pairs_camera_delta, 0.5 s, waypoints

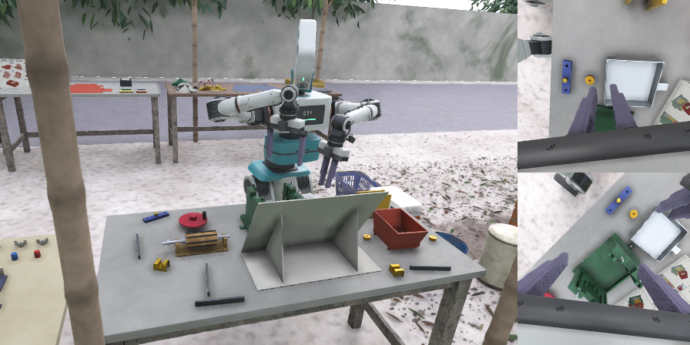R 101 -55 1486, -5 92 38, 83 25 -49, 128. L 274 45 1552, -19 93 31, 62 35 -70, 25. Base. Camera 748, 5 -93 -37

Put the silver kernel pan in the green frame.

R: position x=+0 y=+0 z=+0 | L: position x=-13 y=+66 z=+14 rotation rx=-2.9 ry=+9.7 rz=+4.2
